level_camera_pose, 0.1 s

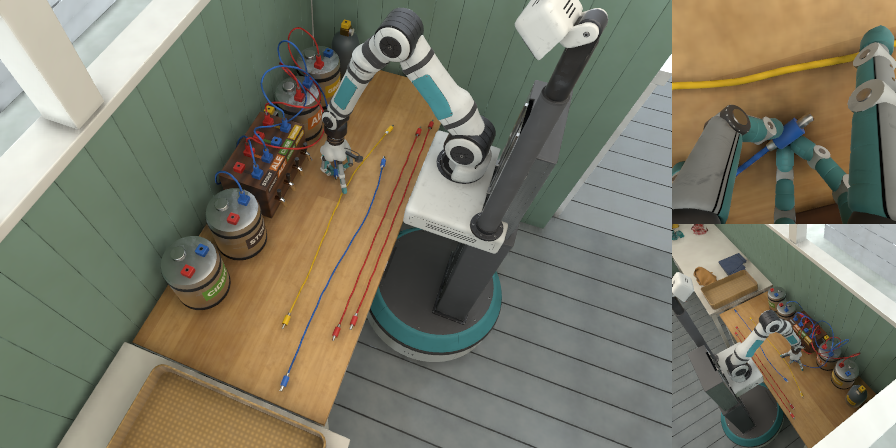R -4 1381 1052, 0 99 -11, -100 0 1, 15, tips 0 -15 143, 99 -32 141, 8 13 143, -8 13 143, -104 -34 137. Base. Camera 1395, 0 86 51, 100 0 0
R499845513500599489400500501015t500500500i500500500m500500500r500500500l500500500 B500500500

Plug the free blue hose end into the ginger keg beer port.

R499845513500599489400500501014t500502499i498500501m502501501r498498500l505502503
